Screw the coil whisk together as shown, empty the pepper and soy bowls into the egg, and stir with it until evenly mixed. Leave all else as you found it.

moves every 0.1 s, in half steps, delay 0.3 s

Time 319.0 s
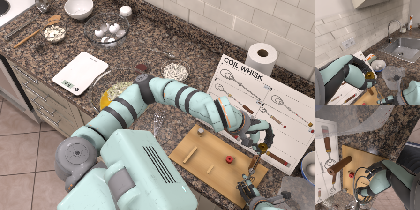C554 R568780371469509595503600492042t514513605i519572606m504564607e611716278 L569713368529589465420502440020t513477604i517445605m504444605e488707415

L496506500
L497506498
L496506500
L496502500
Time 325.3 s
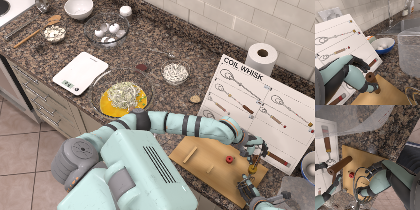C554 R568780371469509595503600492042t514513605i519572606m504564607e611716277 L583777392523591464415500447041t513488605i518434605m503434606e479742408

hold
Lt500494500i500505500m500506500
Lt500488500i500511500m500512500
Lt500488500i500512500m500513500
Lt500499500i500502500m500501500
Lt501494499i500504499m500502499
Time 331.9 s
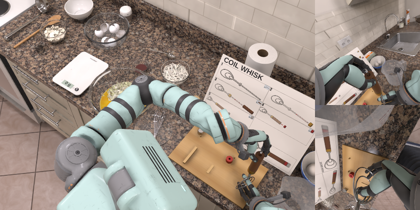C554 R568780371469509595503600492042t514513605i519572606m504564607e611716278 L570726368525592470417505444020t513477604i518445605m503444605e486709416

Lt501500500i500501500m500501500
Lt500501500i500499500m500499500
Lt500501500i500498500m500498500
L496498500t500502500i500497500m500497500
Lt500503500i500497500m500497500
Lt500508500i500491500m500492500
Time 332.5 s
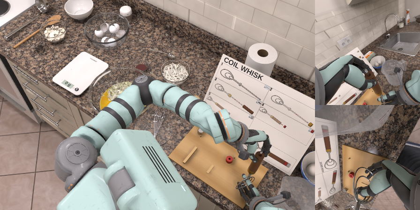C554 R568780371469509595503600492042t514513605i519572606m504564607e611716278 L570726368525592470417504444022t513478604i518445605m503444606e486709416

Lt500508500m500492500
Li500493500
hold
hold
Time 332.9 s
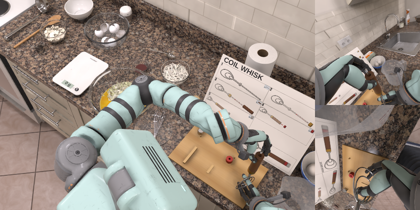C554 R568780371469509595503600492042t514513605i519572606m504564607e611716278 L570726368525592470417504444027t513480604i518442605m503441606e486709416

hold
L489496507
L474492524
L467496536498500499500
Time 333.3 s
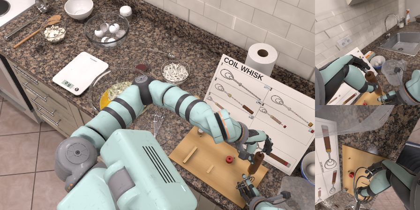C554 R568780371469509595503600492042t514513605i519572606m504564607e611716278 L570726368525592470417504444041t513487604i518434605m503433606e486709416

L467506541
L473522542498498499500
L479540543496496500500
L486558545494494499500
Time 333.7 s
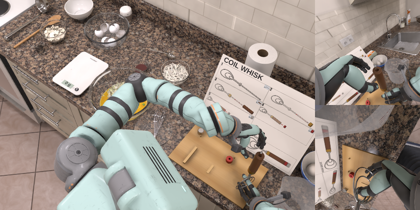C554 R568780371469509595503600492042t514513605i519572606m504564607e611716278 L565726374526592470418505444042t513487604i518434605m503433606e481710419

L491572548494494499500
L491578551494492499500
L490580550495492497500
L490580550495492497500
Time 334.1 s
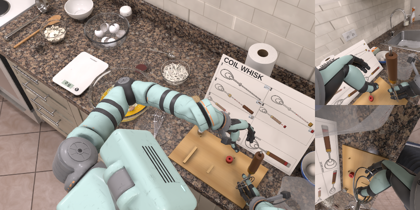C554 R568780371469509595503600492042t514513605i519572606m504564607e611716277 L562737384527590467419503441042t513487604i518434605m503433606e472719423

L490580550493492496500
L491580543495494497500
L492578537497494498500
L495578529497496498500
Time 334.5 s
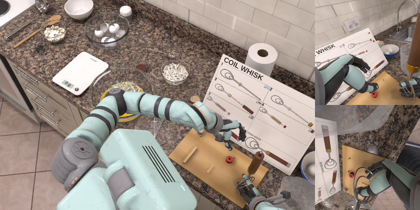C554 R568780371469509595503600491042t514513605i519572606m504564607e611716277 L560755395531588465423501436042t513487604i518434605m503433606e462732422

L496578519
L497578510498498499500
L497578505
L497558501
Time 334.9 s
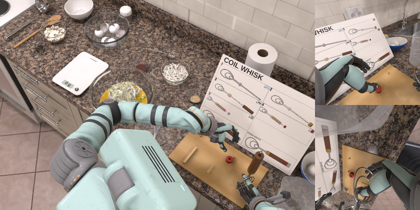C554 R568780371469509595503600491042t514513605i519572606m504564607e611716277 L560771402533587463425500434042t513487604i518434605m503433606e455743419

L498524499
hold
hold
L499500495500484500500
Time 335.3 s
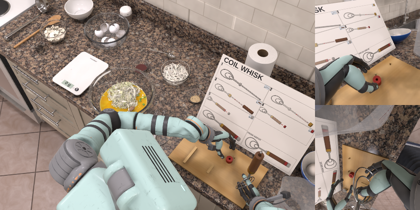C554 R568780371469509595503600491042t514513605i519572606m504564607e611716278 L560788404533586462425499433042t513487604i518434605m503433606e453750414

L501504491502468501500
L504506489503464499500
L504506489501464498500
L504506489500464500500
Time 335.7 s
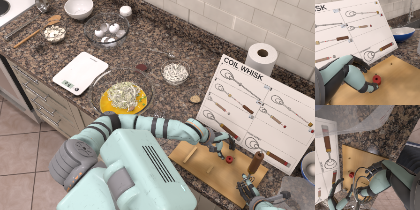C554 R568780372469509595503600491042t514513605i519572606m504564607e611716277 L560789404535586464429499430042t513487604i518434605m503433606e453752413

L504506489502464501500
L503508490503470499500
L502512492501478498500
L499518497500488500500
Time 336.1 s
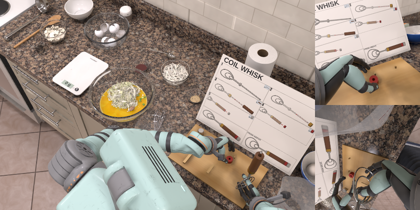C554 R568780371469509595503600492042t514513605i519572606m504564607e611716278 L562791402544587476453500412042t513487604i518434605m503433606e457761404

L497520498
L497512498
hold
hold
